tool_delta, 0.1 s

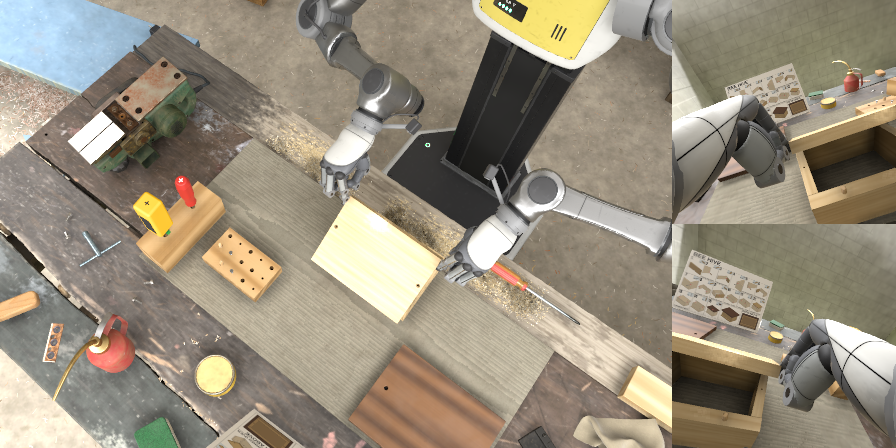R 38 1074 521, -2 91 -42, -71 -31 -63, 0, tips 23 48 87, 18 52 135, 7 47 80, -11 43 72. L 225 1073 378, -45 89 -8, 50 33 80, 0, tips 22 -48 87, 19 -51 134, 6 -47 81, -11 -43 72. Base. Camera 2055, 2 92 40, 100 -2 0

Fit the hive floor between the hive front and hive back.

R504481509501502499500t500500501i502489496m500500500r500500500 L506519508499502501500t500500500i502509497m500500500r500500500 B500500500
